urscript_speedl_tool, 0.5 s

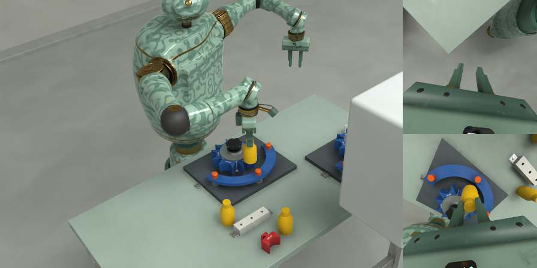R 79 1083 1403, 0 100 0, -8 0 -100, 25. L 318 1094 1945, 0 100 -1, -96 0 28, 30. Base. Camera 1244, -5 59 80, 100 8 0

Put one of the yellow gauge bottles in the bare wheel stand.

speedl(in_tool([0.000, 0.002, 0.015, 0.00, 0.00, 0.00]), a=5) # right
rq_move(255) # right
speedl(in_tool([0.000, 0.000, 0.000, 0.00, 0.00, 0.00]), a=5) # left
rq_move(185) # left
set_base([0.000, 0.000, 0.000])
